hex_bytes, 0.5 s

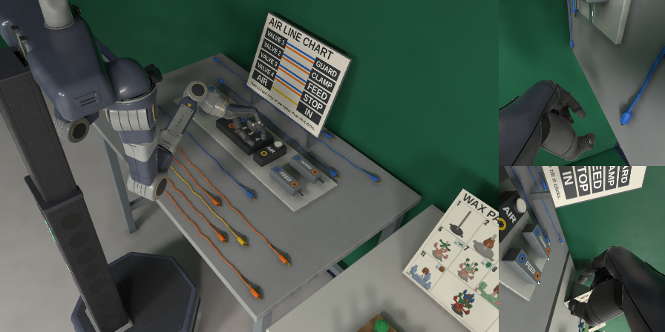R 36 926 1073, 47 68 -57, 84 -14 52, 15, tips 15 26 124, 16 68 125, 6 44 74, -10 40 66, -21 39 59. L -409 1049 1573, -50 57 65, -79 0 -61, 15, tips 15 -26 124, 15 -68 125, 6 -43 74, -10 -40 66, -21 -39 60. Base. Camera 1980, 1 70 72, 100 -1 0

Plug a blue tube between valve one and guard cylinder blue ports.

AB95BBC5984575A619D6D80080080080080080080080080080080080080080080089C80186A80B80F7F0D61800800800800800800800800800800800800800800800800800800
